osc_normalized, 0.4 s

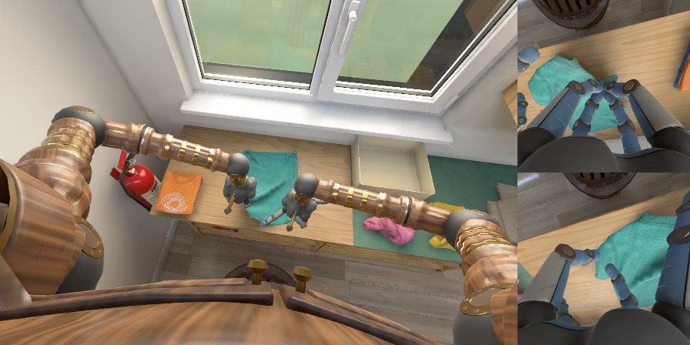R 430 -94 936, -1 0 -100, 87 49 0, 20, tips 0 -23 177, 144 0 159, 0 17 175, -144 0 159. L 449 137 973, 0 1 -100, -54 84 1, 4, tips 0 12 179, 11 -3 179, 1 -11 179, -14 0 179. Base. Camera 101 10 1895, 46 7 -88, 15 -99 0

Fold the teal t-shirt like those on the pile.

[-0.012, 0.033, -0.042, 0.000, -0.005, 0.007, 0.70, 0.000, -0.049, 0.034, 0.026, 0.000, -0.023, 0.000, 0.101, 0.053, -0.020, 0.002, -0.018, 0.000, 0.000, 0.000, 0.000, 0.000, 0.000, 1.00, 0.000, 0.000, 0.000, 0.000, 0.000, 0.000, 0.000, 0.000, 0.000, 0.000, 0.000, 0.000, 0.000, 0.000, 0.000]
